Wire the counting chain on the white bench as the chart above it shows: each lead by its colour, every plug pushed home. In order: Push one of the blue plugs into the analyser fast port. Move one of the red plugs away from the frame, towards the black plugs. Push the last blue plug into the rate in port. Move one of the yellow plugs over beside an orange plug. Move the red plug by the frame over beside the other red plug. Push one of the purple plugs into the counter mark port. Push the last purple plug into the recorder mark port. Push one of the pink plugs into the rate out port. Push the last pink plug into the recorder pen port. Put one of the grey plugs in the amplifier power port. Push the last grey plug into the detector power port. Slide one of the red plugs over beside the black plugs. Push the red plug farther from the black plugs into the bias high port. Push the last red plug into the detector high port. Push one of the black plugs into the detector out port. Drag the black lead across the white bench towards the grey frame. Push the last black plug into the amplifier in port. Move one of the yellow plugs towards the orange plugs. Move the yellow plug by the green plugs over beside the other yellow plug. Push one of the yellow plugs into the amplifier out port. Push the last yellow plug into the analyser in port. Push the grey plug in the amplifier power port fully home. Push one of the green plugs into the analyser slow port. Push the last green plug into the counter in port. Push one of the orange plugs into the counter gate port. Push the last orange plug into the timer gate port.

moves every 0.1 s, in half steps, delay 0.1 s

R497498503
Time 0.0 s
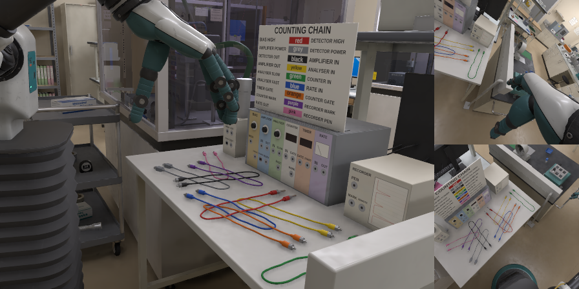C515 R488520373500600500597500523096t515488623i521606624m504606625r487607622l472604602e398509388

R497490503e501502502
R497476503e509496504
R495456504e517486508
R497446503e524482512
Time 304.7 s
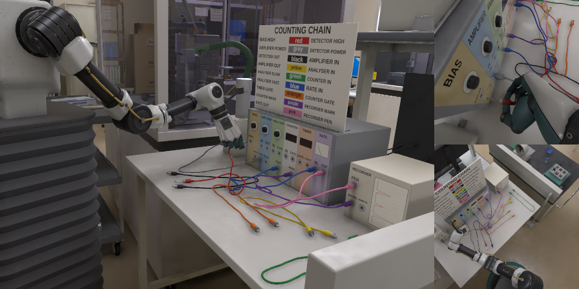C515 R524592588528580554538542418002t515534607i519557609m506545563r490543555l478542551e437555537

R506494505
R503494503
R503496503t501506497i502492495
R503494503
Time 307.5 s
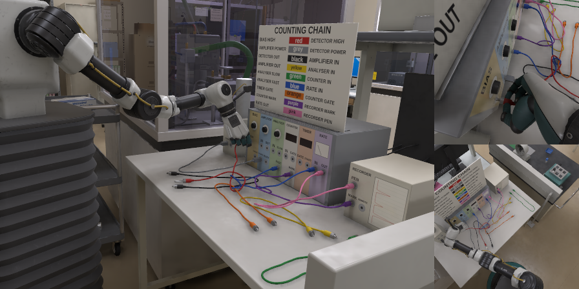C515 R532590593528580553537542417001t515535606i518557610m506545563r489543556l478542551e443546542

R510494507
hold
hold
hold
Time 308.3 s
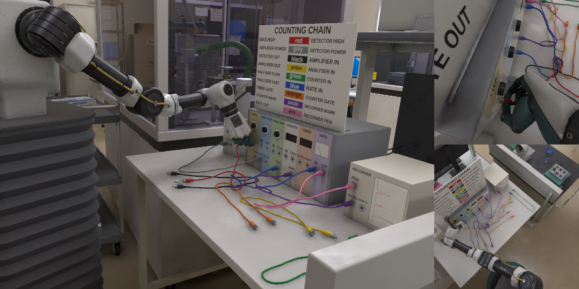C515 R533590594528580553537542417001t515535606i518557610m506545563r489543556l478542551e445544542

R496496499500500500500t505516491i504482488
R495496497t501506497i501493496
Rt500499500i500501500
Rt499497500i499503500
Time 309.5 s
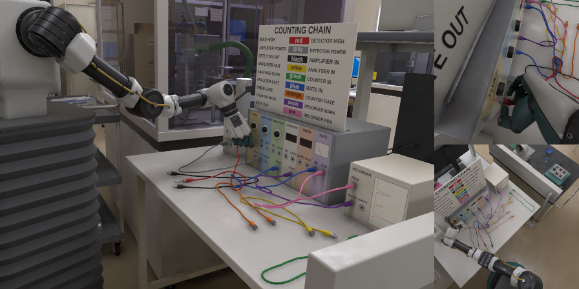C515 R533590593528580553537542417013t517528606i518567608m506544573r490540563l478540557e444545542

Rm500500501
Rr500500502l501500501
hold
Rr500500502l501500501
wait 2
R495494497
R493490496
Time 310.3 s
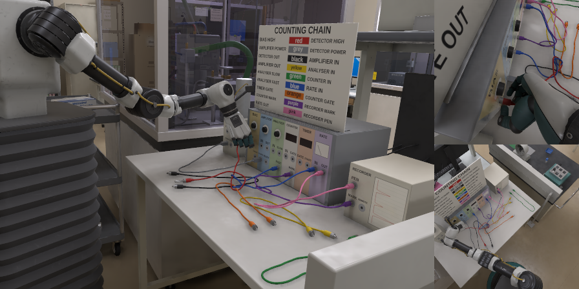C515 R533590593528580553537542417012t517528606i518566608m506544574r490540566l479540559e444545542

R486484487
R480476481t500499500i500501500
R472470469500498500500
R466466462501494502500t500498500i500502500
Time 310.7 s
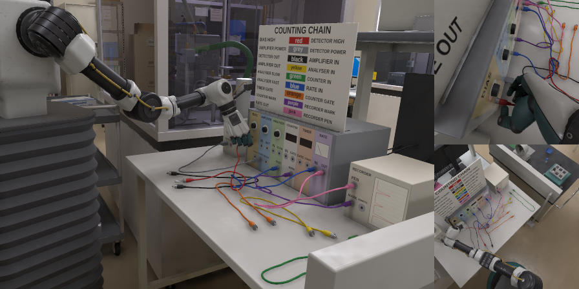C515 R531588591528580553537542417012t517528606i518567608m506544574r490540566l479540559e442548540

R463472452499484504500
R467480451499472504500
R475492451497460505500
R481500456495450506500
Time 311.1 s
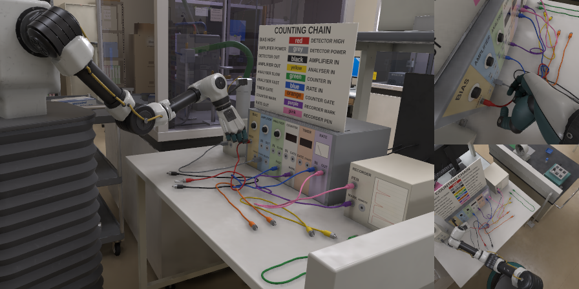C515 R524583582521580556545543422015t517526606i518568608m506544574r490540566l479540559e439557532

R487504454493442506500
R489504453493440506500
R490504451493440504500
R489504449492440507500
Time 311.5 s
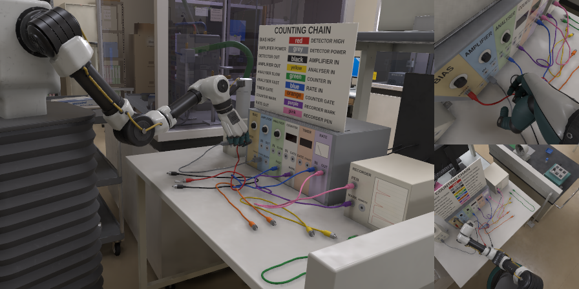C515 R521584573496583556569543442015t517526606i518568608m506544574r490540566l479540559e441562520

R493502446490440507500
R496500443490438509500
R498502442490440509500
R501502439493440510500
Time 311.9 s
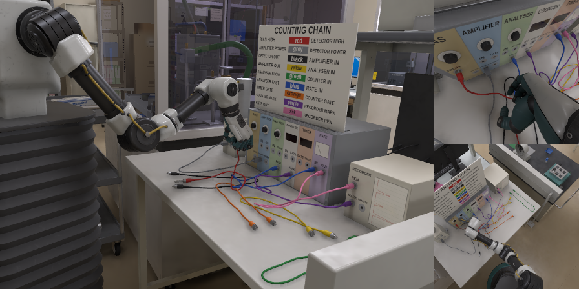C515 R518586562470585543586544473015t517526606i518568608m506544574r490540566l479540559e447562506

R503500439495440512500
R504498436499440511500
R504496434503440510500
R503496430507440508500
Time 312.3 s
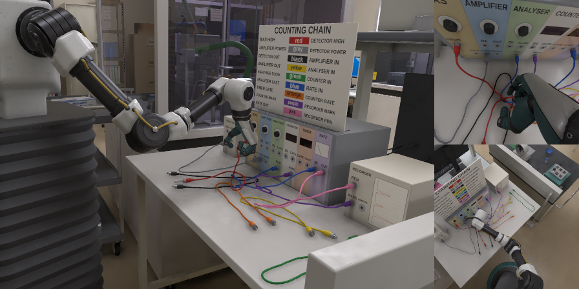C515 R518586549450583523586550508015t517526606i518568608m506544574r490540566l479540559e455557494

R500496429510440507500
R497496426512440507500
R492494423514442506500
R490494422519442507500
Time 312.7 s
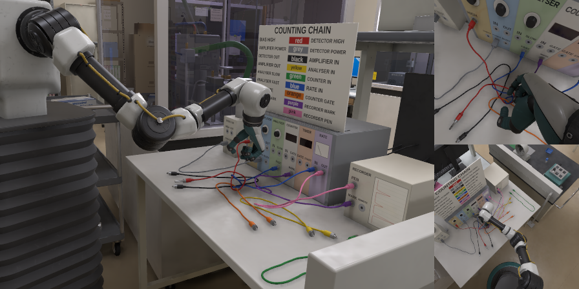C515 R518586533439579504572553545015t517526606i518568608m506544574r490540566l479540559e461550481

R485496419521444507500
R480498418523444506500
R475504420526444503500
R471510423530448504500
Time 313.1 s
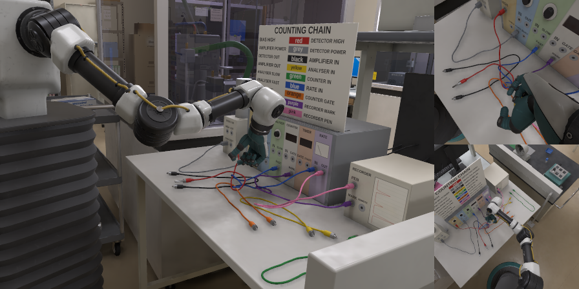C515 R516586516437577489545547576015t517526606i518568608m506544574r490540566l479540559e464543469

R467518428534452503500
R466524433537454500500
R469528444539462497500
R475526455534470496500
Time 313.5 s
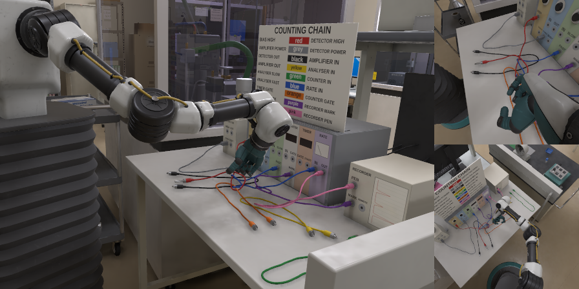C515 R510590501441580486513527595015t517526606i518568608m506544574r490540566l479540559e463538458

R481520470526480495500
R486514481517488495500
R491504490
R495500497
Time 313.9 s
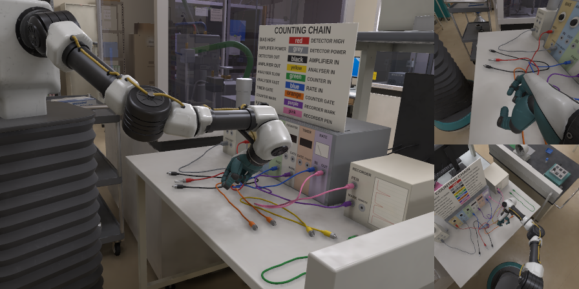C515 R507595495446584493499508600015t517526606i518568608m506544574r490540566l479540559e461536453

R498496501500500500500
hold
hold
B501503505
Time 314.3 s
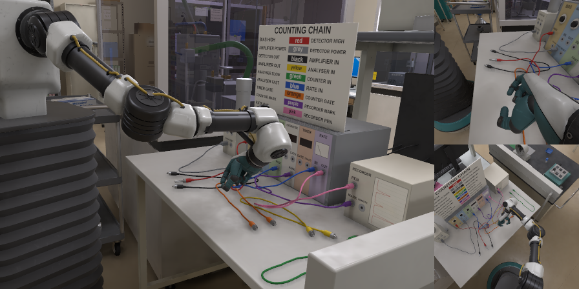C515 R507596494446584493498506600015t517526606i518568608m506544574r490540566l479540559e461536453

B502513518
B503526536
B504537551
R490492509 B505542559
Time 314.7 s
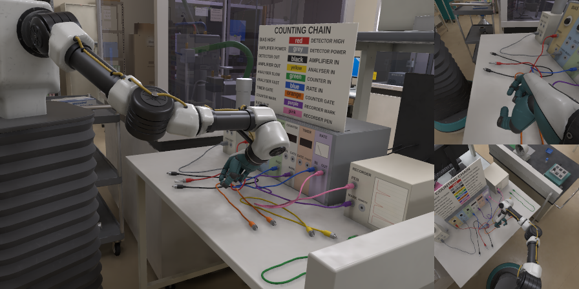C515 R505596505446583491493506600015t517526606i518568608m506544574r490540566l479540559e461536462

B505541559
B505536551
B503525536
B501512518
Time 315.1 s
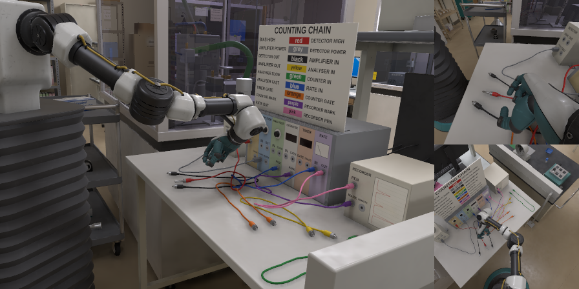C515 R493595543449584481476507597015t517526606i518568608m506544574r490540566l479540559e458536492

hold
hold
hold
hold
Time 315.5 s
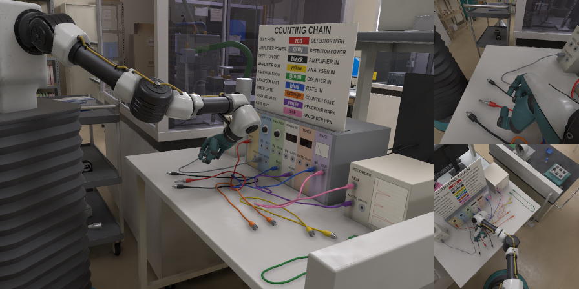C515 R491596548449584480473506596015t517526606i518568608m506544574r490540566l479540559e457536498

hold
hold
hold
hold
